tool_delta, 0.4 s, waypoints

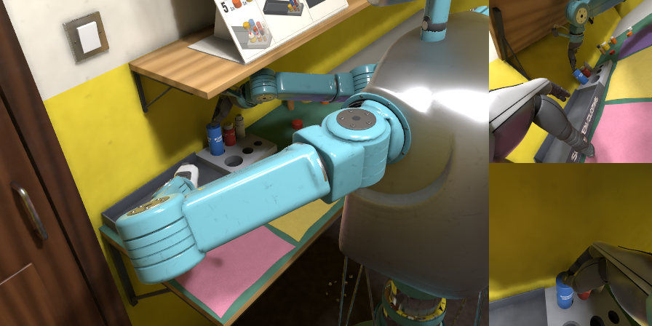R -145 679 1114, -59 80 -10, -17 -1 99, 0, tips 17 42 123, 17 50 125, 6 45 62. L -179 696 817, -4 93 37, 9 37 -92, 96, tips 15 12 123, 21 -106 124, 4 -106 125. Base. Camera 813, -5 60 80, 100 9 0

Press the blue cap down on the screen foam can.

R503501497500499500500t503530484i507468481m500500500 L499500501500500500500 B500500500
